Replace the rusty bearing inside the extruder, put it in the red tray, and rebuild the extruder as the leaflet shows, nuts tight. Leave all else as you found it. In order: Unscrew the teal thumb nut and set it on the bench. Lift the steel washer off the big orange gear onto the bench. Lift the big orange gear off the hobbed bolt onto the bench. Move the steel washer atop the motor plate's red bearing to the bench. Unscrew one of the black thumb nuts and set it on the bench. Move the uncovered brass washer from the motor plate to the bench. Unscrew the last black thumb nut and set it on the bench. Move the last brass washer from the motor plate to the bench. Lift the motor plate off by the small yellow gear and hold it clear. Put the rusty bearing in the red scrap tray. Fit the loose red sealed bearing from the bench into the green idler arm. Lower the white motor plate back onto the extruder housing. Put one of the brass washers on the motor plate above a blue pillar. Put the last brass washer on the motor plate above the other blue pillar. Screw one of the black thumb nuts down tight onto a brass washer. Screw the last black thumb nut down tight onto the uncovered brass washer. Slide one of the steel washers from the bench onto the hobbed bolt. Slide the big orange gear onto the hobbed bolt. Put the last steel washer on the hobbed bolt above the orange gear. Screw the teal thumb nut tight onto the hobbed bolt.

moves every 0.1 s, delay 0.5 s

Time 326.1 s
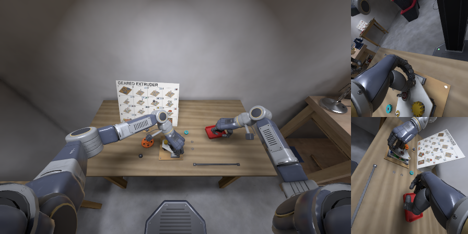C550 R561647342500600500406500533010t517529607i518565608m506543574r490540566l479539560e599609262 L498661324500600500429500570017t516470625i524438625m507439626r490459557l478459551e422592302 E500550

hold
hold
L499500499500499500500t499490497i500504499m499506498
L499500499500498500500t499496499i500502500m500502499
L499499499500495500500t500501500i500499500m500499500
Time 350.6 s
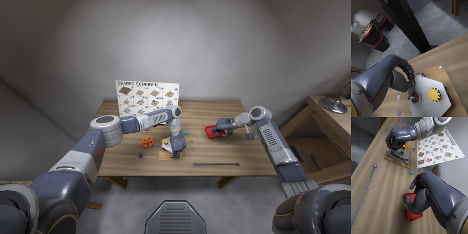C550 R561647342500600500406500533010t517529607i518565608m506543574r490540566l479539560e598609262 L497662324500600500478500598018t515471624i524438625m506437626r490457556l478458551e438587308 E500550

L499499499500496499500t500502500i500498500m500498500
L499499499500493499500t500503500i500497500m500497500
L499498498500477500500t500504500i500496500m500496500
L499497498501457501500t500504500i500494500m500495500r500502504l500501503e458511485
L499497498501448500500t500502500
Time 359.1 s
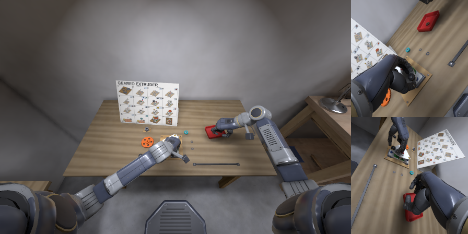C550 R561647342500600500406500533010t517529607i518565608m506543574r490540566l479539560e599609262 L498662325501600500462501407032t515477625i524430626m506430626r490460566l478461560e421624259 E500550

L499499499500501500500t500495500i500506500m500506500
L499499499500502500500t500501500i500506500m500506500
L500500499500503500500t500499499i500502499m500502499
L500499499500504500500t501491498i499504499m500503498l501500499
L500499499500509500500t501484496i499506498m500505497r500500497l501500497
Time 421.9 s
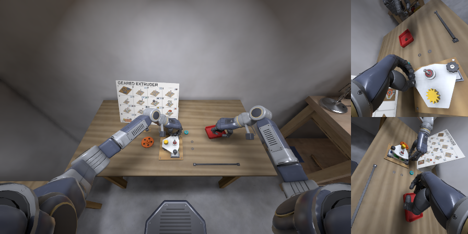C550 R561647342500600500406500533010t517529607i518565608m506543574r490540566l479539560e599609262 L497662353500600499405500469018t516470625i524437626m506437625r490457556l478458551e422608288 E500550

L500499500500457500500r500502507l501502506
L500500499500458501500r500501504l500501503e522509495
L499502498500458501500r500499503l500500503
L499503499501460501500r500500502l500500502
L499503499501475500500l501501502
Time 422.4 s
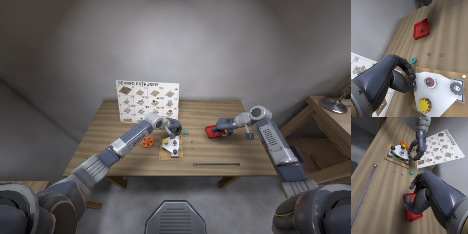C550 R561647342500600500406500533010t517529607i518565608m506543574r490540566l479539560e599609262 L497661353500600500429500429028t516475625i524432626m506432625r490457557l478459552e423614281 E500550

Ll501500501
Lr500501501l501500501
Lr500501501
Lt500495500i500506500m500504500r500501501
Lt500494500i500507500m500505500r500500501
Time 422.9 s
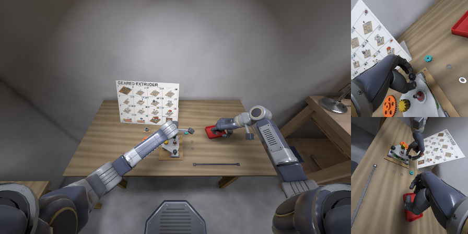C550 R561647342500600500406500533010t517529607i518565608m506543574r490540566l479539560e599609262 L497661353500600500500500400032t515477625i524430626m506430625r490458564l478460558e435619278 E500550

Lt499494500i500507500m500505500
L500499498500501500500t499495500i500507500m500505500
L500499498500502500500t500500499m500505500
L499500499500502500500i500502499m500505500
L499500499500503500500t500497500i499505499m501500500
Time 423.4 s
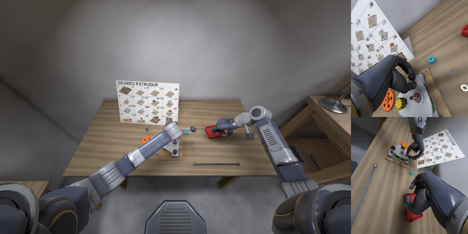C550 R561647342500600500406500533010t517529607i518565608m506543574r490540566l479539560e599609262 L497662353500600500508500400030t516476625i524431626m506431625r490460565l479461559e436619278 E500550

L499499498500504500500t500489498i499507498m500501499r500500499l500500499
L500499498500508500500t501483496i499510497m500504498r500500497l500500497
L500499499500522500500t501483495i498511496m499506497e486498499
L499498500500536500500t501483495i498512496m500507497r500500497l501500497
L499499500500541500500t501482494r500500497
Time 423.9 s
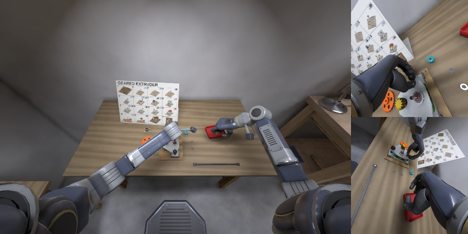C550 R561647342500600500406500533010t517529607i518565608m506543574r490540566l479539560e599609262 L497662353500600500505500400020t515473624i524438626m506439626r490460566l479461559e436619278 E500550

L500498499500542499500i498513496r500500497l501499498
L500498498500543499500t499484495i498511496m500505498r500500497l500500498e478480519
L500499498500543500500t499483495i497512496r500500497l500500498
L499500498500543500500i497513496m500506498l500500498
L499500497500540499500t498482494r500499498l500499498
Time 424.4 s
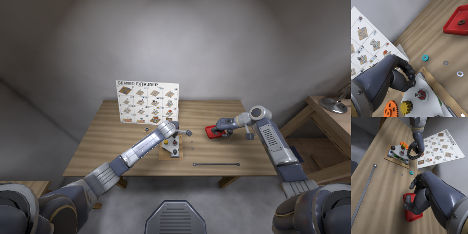C550 R561647342500600500406500533010t517529607i518565608m506543574r490540566l479539560e599609262 L497662353500600500472500404016t516470625i524438626m506439625r490460563l479461556e430619277 E500550

L500499497500525499500
hold
L500499497499502500500t496482494r499499499l500499499
hold
hold
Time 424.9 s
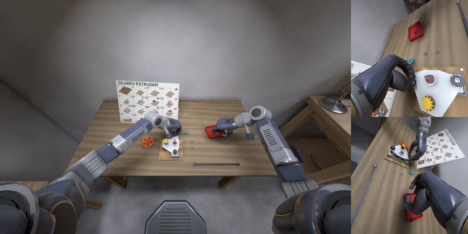C550 R561647342500600500406500533010t517529607i518565608m506543574r490540566l479539560e599609262 L497662353499600500412499453016t517470625i524438626m506439625r491460558l479460553e421609286 E500550

L500500497500512500500t495482494r500498499
L500500496500524500500
L500500496500528500500
L500500496499526500500
L499500496499517501500
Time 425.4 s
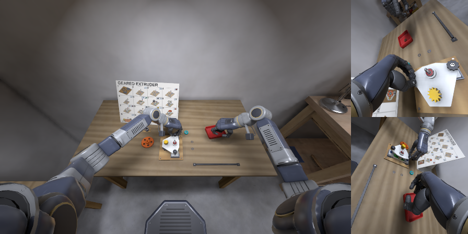C550 R561647342500600500406500533010t517529607i518565608m506543574r490540566l479539560e599609262 L497662353500600500404500473016t518470625i524437627m506440625r490459557l478459551e422606290 E500550

hold
L499500495500502500500
hold
hold
Lt498487496i499511497m500502499
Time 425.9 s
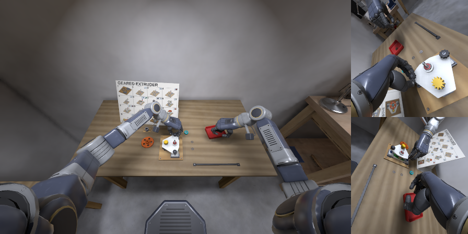C550 R561647342500600500406500533010t517529607i518565608m506543574r490540566l479539560e599609261 L497662353500600500400500509015t515469624i524437627m506441625r490457556l478459551e427602296 E500550

Lt499496499i500504499m500501500
Lt500501500i500499500m500499500
Lt500502500i499498500m500498500
Lt500503500i499497500m500496500
Lt500503500i500496500m500496500
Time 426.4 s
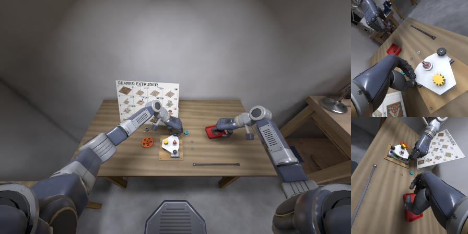C550 R561647341500600500406500533010t517529607i518565608m506543574r490540566l479539560e599609261 L497661353501600501401501515015t515469624i524437627m506442624r490457556l478459551e428601297 E500550

Lt500508500i500491499m500490500r500502504l500500503
L499499499t500505500i500494499m500490500r500501503l500501503
Lt500502500i500497499m500494500r500502506l501502506
Lr500501504
Li500501500r500500504l500500503
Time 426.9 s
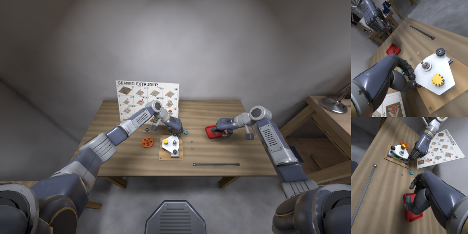C550 R561647342500600500406500533010t517529607i518565608m506543574r490540566l479539560e599609262 L497662353500600500401500515022t515473625i524434627m506438625r490457556l478459551e428601298 E500550

Lr500500502l500500502
Lr500500502l500500502
Lr500500502
L499498499r500500502
L499494499r500501501
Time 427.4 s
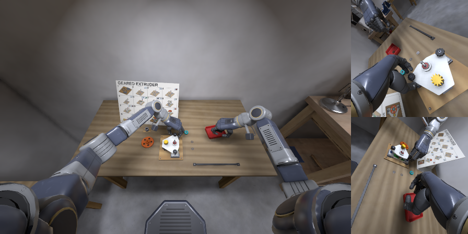C550 R561647342500600500406500533010t517529607i518565608m506543574r490540566l479539560e599609262 L497662353500600500401500515035t515478625i524428626m506428625r490459562l479461557e428601298 E500550

L499487499
L499478499
L500472497e493491505
L499475489500503500500e491492503
L499482480500506500500
L499491468500510500500
L499497459500514500500
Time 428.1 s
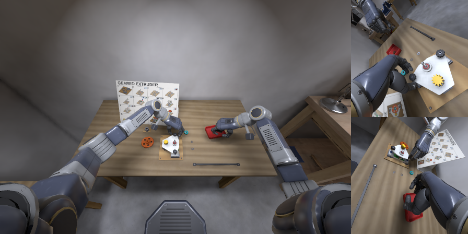C550 R561647342500600500406500533010t517529607i518565608m506543574r490540566l479539560e599609262 L497659353500600500401500515034t515478625i524429626m506428625r490460566l478461559e428600298 E500550

L499499455500515500500
L499501457499514500500e491508489
L500506466499511500500e494506492
L500510477499507500500
L499513488499504500500
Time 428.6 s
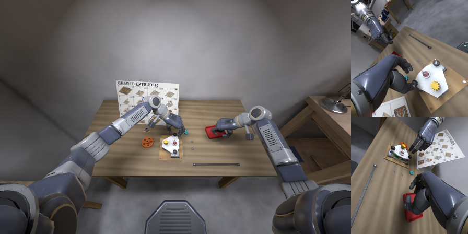C550 R561647342500600500406500533010t517529607i518565608m506543574r490540566l479539560e599609262 L497648345500600500403500524034t515478625i524429626m506428625r490460566l478461559e422599297 E500550

L499513496
L499508499
hold
hold
L500505499501500500500
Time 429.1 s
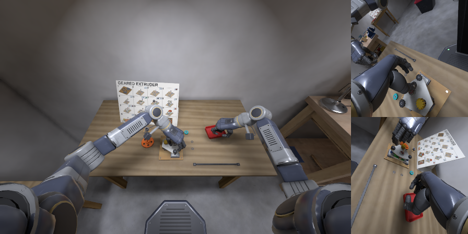C550 R561647342500600500406500533010t517529607i518565608m506543574r490540566l479539560e599609262 L498651325500600500411500545034t515478625i524429626m506428625r490460566l478461559e418604290 E500550

L500511499501501500500
L500512499
L500511499
L500510499
L499509499
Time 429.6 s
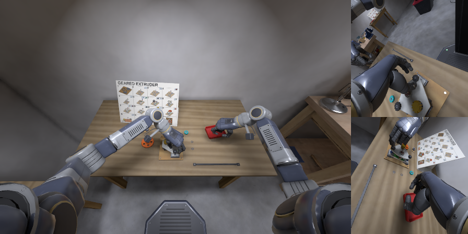C550 R561647342500600500406500533010t517529607i518565608m506543574r490540566l479539560e599609262 L497654324500600499411500546034t515478625i524429626m506428625r490460566l478461559e419606289 E500550

L499505499
hold
hold
hold
hold
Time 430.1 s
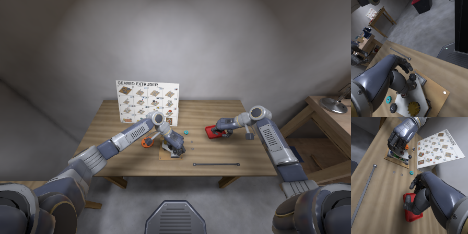C550 R561647342500600500406500533010t517529607i518565608m506543574r490540566l479539560e599609262 L498661324500600500412500547034t515478625i524429626m506428625r490460566l478461559e420607288 E500550

hold
L500499499
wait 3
Lt500494500i500507500m500504501
L499500499500501500500
Lt500495500i500507500m500505500
L499499499500501500500t500495500i500507500m500506500
L499499499500502500500t499495500i500507500m500506500
L499499499500503500500t499500499i500502499m500506499
L500499499500504500500m500506500
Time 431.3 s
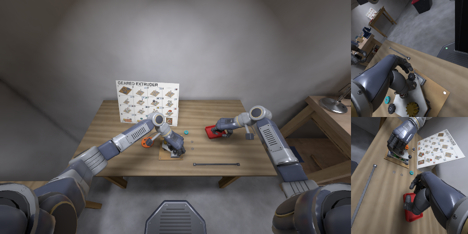C550 R561647342500600500406500533010t517529607i518565608m506543574r490540566l479539560e599609262 L498662324500600500412500547032t515476625i524430626m506429625r490460566l478461559e420608288 E500550

L500500499500508500500t500495498i499506498m500502499
L499500499500522500500t501487497i499509498m500503498r500500498l500500499
L498500499500533500500t501483496i499509498m500504497r500500497l501500497e522480528
L499499499500524500500i498509498r500500497
L499499499500509500500t497484496i498511497m500505498r500500497l501499497
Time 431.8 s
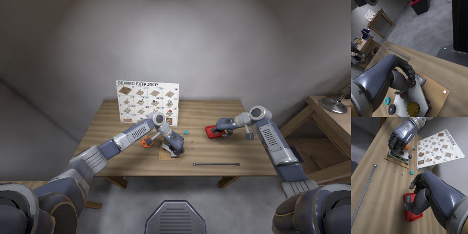C550 R561647342500600500406500533010t517529607i518565608m506543574r490540566l479539560e599609262 L498662324500600500413500550019t515472625i524438627m506438626r490460566l478461559e421607289 E500550

Lt496483495i497513496m500506498r500500497
Lt495481494i498514495r500500497l500500498
L499500498500501500500r500500497l500500498
L499500499500505500500m500506497l500500498
L498500499500509500500t494481494r500499498l500499498
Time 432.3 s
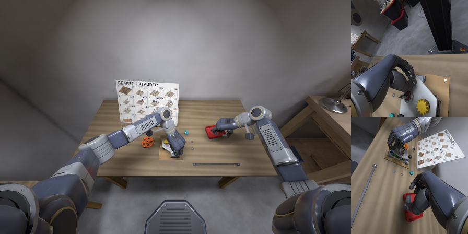C550 R561647342500600500406500533010t517529607i518565608m506543574r490540566l479539560e599609262 L498662324500600500437500578017t519470624i525437626m506439625r490460563l479461557e428601297 E500550

L498500499500507500500
hold
L498499498r499499499l500499499
hold
Rt500499500i500501500 Lt497486496i498510497m500504498r500499499
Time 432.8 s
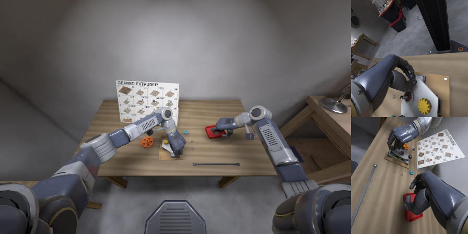C550 R561647342500600500406500533010t517529607i518565608m506543574r490540566l479539560e599609262 L498662325500600500441500581016t519470625i525438626m506440625r490460559l479460553e429600298 E500550

Lt499495499i499503499m500501499r501500500
Lt500501500i500499500m500499500l500501501
Lt500502500i500498500m500498500r500501501
Lt500503500i500497500m500497500
Lt500504500i500496500m500496500
Lt500507499i499491499m500491500r500500502l501501502
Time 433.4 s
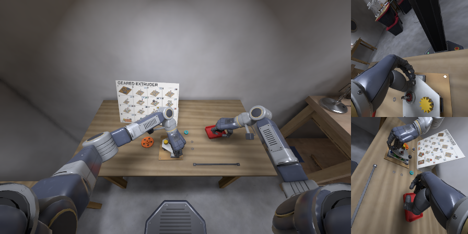C550 R561647342500600500406500533010t517529607i518565608m506543574r490540566l479539560e599609262 L498662324500600500445500584016t516470625i525438626m505440625r490458557l478458552e430600299 E500550

Lt499504499i499494499m501493500r500500506l501501504
hold
Lt499500500l500500503
Lr499500502
Lr499500502l500500502
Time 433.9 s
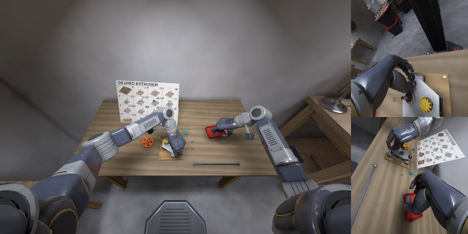C550 R561647342500600500406500533011t517529607i518566608m506543574r490540566l479539560e599609262 L498662324500600500446500584026t516475625i525433626m505435625r490459558l478459553e430600299 E500550

Lr500500502
Lm500499500
L499498499l500501501
L499493499
L499486499
L499475499
L496468500501498500500
L486475502501492500500l501500500
